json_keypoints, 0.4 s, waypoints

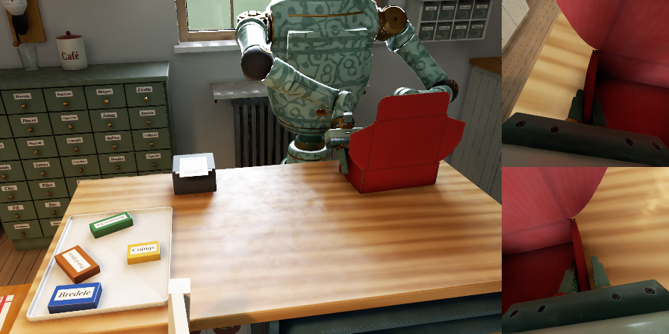R 485 -26 41, 65 0 -76, 4 -100 4, 24. L 481 204 30, 63 5 -78, 4 -100 -4, 10. Base. Camera 1484 -468 593, -88 13 -45, 16 99 -2
{"right": {"points": [407.3, -25.8, 132.0, 484.4, -4.5, 40.0, 486.3, -48.1, 41.9]}, "left": {"points": [405.9, 197.3, 123.5, 481.5, 188.5, 29.5, 480.3, 218.9, 30.6]}, "base": [0.0, 0.0, 0.000]}

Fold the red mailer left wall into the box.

{"right": {"points": [408.7, -25.2, 131.8, 485.7, -4.0, 39.7, 487.6, -47.6, 41.6]}, "left": {"points": [405.4, 197.0, 107.9, 483.3, 189.9, 15.7, 482.1, 218.9, 17.1]}}
